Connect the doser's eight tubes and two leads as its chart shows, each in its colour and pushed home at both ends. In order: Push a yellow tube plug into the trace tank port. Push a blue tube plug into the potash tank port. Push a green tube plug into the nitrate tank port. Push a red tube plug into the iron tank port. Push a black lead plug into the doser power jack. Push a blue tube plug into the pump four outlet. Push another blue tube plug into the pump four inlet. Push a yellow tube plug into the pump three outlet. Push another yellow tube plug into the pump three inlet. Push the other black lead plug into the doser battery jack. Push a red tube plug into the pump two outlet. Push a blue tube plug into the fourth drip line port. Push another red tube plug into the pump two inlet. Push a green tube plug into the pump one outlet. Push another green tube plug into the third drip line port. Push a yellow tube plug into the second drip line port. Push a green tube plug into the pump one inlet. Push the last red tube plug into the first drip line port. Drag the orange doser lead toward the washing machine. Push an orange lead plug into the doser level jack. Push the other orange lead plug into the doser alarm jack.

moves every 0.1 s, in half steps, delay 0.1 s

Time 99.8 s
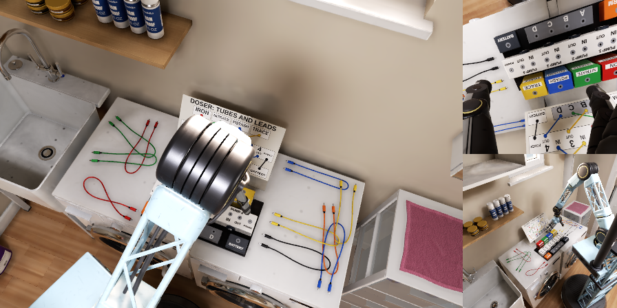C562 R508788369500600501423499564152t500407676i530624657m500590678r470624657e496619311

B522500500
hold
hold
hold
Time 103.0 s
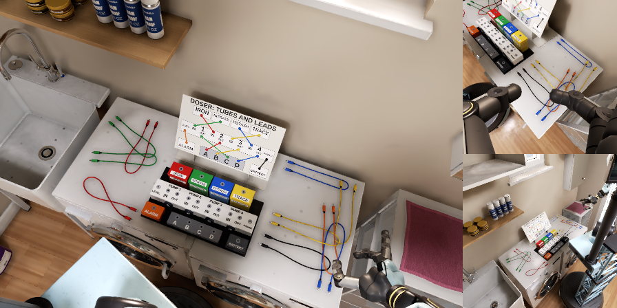C562 R596756304472569567592500538039t500461664i530625657m500523660r470625657e538625243

R535486462512530502500t500507499
R520492481508516502500t500506501
R507498495503506499500t500505501
Rt500507500
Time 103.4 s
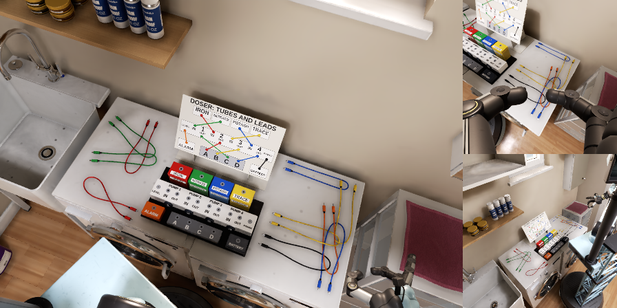C562 R605753296486562577599500517025t500470658i530625657m500519660r470625657e537626234

R499500502
Rt500505500
Rt500501500
R493510508497506501500
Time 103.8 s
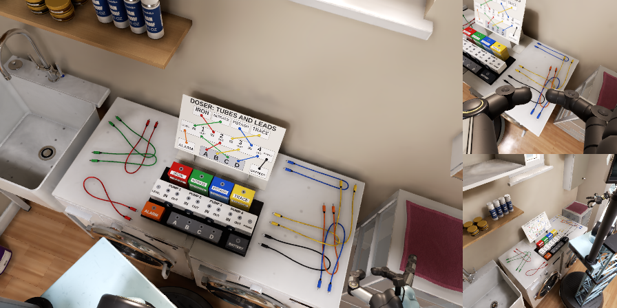C562 R605753296487562578599500517019t500476658i530625657m500518660r470625657e536625233

R482528524492514498500t500499499m500502500
R469548543486522497500t500498500m500504500
R462564557479530497500t500498500m500504500
R457576565474538497500m500503500
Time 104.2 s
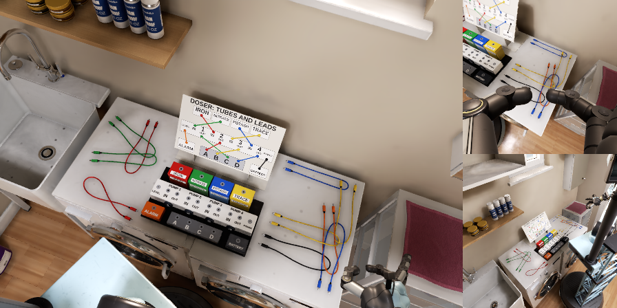C562 R602759300494566575600500508021t500476658i530625657m500520660r470625657e535623236

R452582570471540498500
R455574560473536499500e499494543
R469550540481526501500
R479530525488516500500
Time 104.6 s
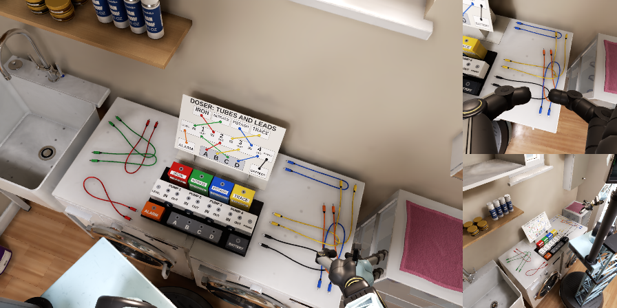C562 R593775313513578562598498482025t500475658i530625657m500523660r470625657e534621244

R486524517491512500500
R487524520491512500500e513512489
R487524523492512502500e515516485
R487524520492510502500e514512503
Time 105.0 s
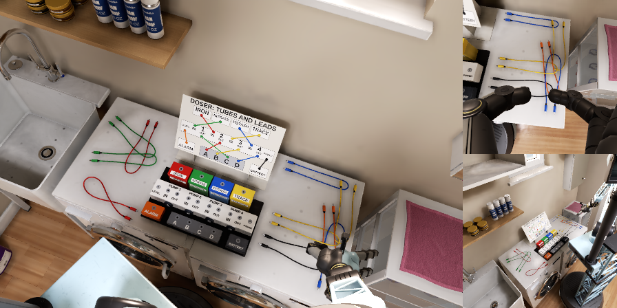C562 R590781318519582554596497471025t500475658i530625657m500523660r470625657e536623245

R487522520493510501500e506504538
R485524524493512501500e501496564
R485524524492512502500
R487524520490512501500
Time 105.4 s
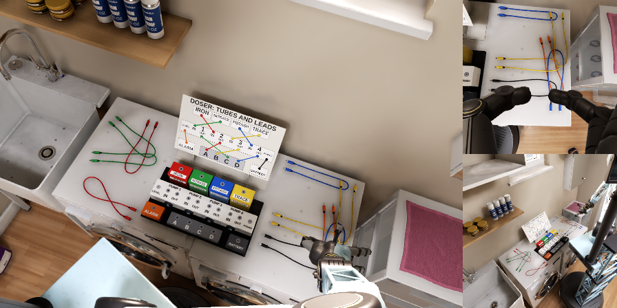C562 R587786322522585548593497464025t500475658i530625657m500523660r470625657e538624251

R489524519490512501500
R487524523490512501500
R487524523492512502500
R488524521492512502500
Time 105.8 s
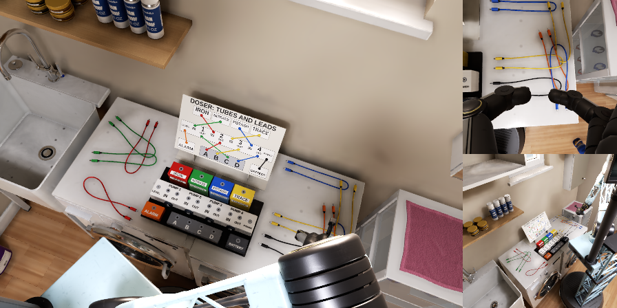C562 R584792327524588541590496456025t500475658i530625657m500523660r470625657e536624270

R486526524490514501500
R482530529489516503500
R480534532489518503500
R481536530488518505500
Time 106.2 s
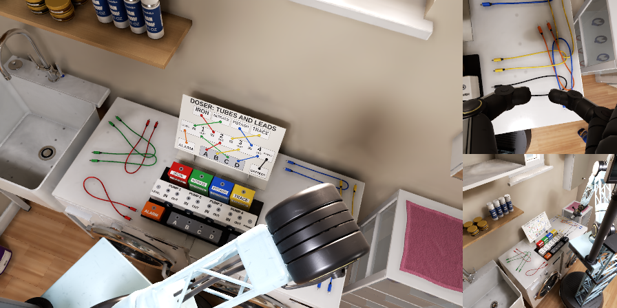C562 R581798331525591533585496448025t500475658i530625657m500523660r470625657e533626287

R483536531488518505500
R476544539487520507500
R471554548483526509500
R467562555483530511500
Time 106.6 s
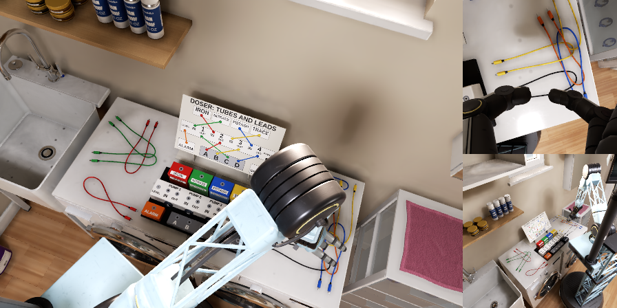C562 R577806338525594523577495437025t500475658i530625657m500523660r470625657e529631306

R462574564482534515500
R457586570480538519500
R456594571479540521500e521592564
R457594570482540520500e550598530
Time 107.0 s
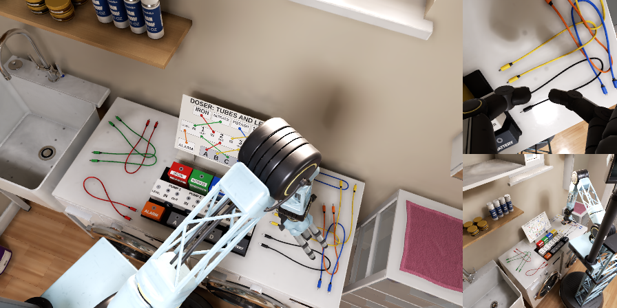C562 R569822350517598505560494420025t500475658i530625657m500523660r470625657e526645326

R470588550488536518500e564598504
R484582528492526514500e565592490
R493566512497514510500e552572485
R497548505e536552488
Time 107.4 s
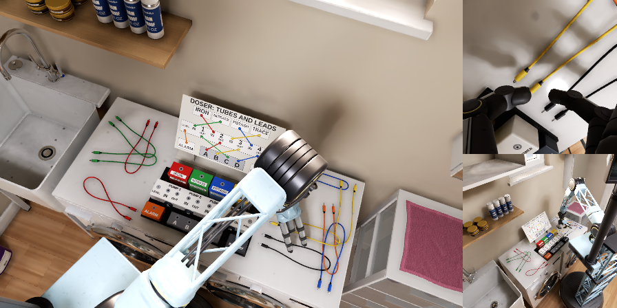C562 R562840361504600491539490409025t500475658i530625657m500523660r470625657e537664330

R499526502e518524492
Re506508497
hold
hold
